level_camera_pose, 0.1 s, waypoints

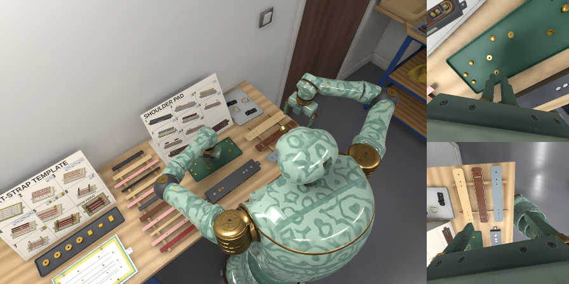R 341 1032 795, 0 100 0, 74 0 -67, 110. L -53 1222 687, 0 100 -3, 99 0 -17, 14. Base. Camera 1277, -2 84 55, 100 3 0
R585758449500600500574500433110 L487805422500600497599500483014 B500500500

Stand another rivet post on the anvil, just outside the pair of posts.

L487808423500600499598500482014
